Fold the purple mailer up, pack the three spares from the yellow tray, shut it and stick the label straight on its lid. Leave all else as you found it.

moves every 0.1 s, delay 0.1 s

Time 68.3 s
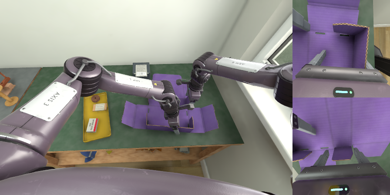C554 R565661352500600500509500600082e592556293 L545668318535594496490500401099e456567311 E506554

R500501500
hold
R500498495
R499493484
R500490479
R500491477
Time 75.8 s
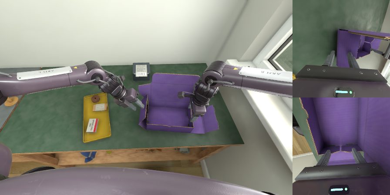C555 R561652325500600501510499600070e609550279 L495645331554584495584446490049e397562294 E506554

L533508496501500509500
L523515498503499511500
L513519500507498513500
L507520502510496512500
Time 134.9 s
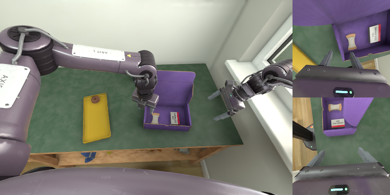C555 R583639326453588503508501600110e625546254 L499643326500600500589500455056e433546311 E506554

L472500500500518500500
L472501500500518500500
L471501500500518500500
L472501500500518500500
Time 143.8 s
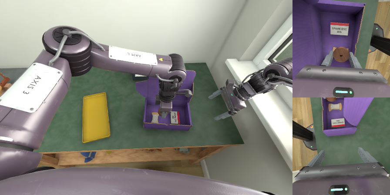C555 R583638326453588503508500600110e625546253 L525646324500600500491500400050e457549311 E506554

hold
hold
hold
hold
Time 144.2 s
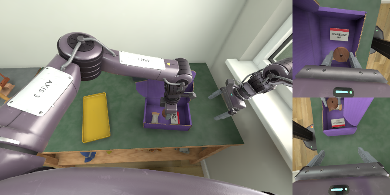C555 R583638326453588503508500600110e625546253 L528648324500600500492500400050e461550310 E506554

L500516499
L499533499
L498539499
L498536500501500499500e510519496
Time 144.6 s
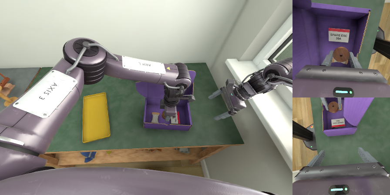C555 R583638326453588503508500600110e625546253 L528655324499600500492500400050e462555310 E506554

L498524499
L499511499
L499504499
L499500499
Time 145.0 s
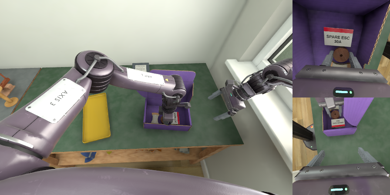C555 R583639326453588503508501600110e625546253 L528668324500600500492500400050e465562308 E506554

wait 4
L498499499
hold
hold
hold
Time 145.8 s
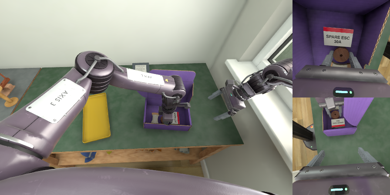C555 R583639326453588503508500600110e625546253 L528668324500600500492500400050e464562308 E506554

L499501499500500500512
L499502499
hold
hold
hold
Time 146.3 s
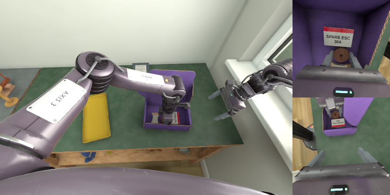C555 R583639326453588503508500600110e625546254 L528668324500600500492500400050e465562308 E506554

hold
hold
L498495499
L498477499
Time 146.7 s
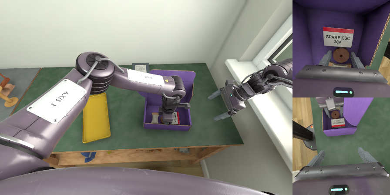C555 R583639326453588503508501600110e625546253 L528669324500600500492500400062e465562308 E506554

L498458499
L493451500500500499500
L486455500499500497500
L472469502499500492500
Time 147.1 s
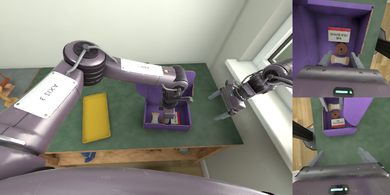C555 R583639326453588503508500600110e625546253 L527654324501600501492501400062e459554310 E506554

L459483504499500486500e428491502
L453491505498500483500
L453493505498500483500
L454494504499500483500
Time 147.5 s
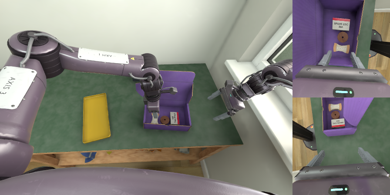C555 R583640326453588503508500600110e625546254 L511645326519598499492500400062e430550311 E506554

R499499498 L454493505499500483500
R491501499 L454494506499500483500
R482504500 L456494510499500483500
R477505500 L465494523498500483500
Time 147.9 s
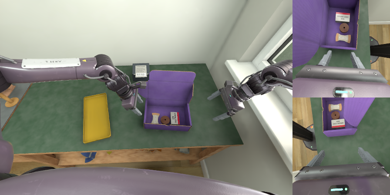C555 R582640326453588503508500600110e625547254 L492642329544590497492501400062e399553297 E506554

R477505500 L477493537498500483500
R478505501 L489494545499500483500e505505504
R479506501 L498494547499500482500
R479506500 L503493547499500482500
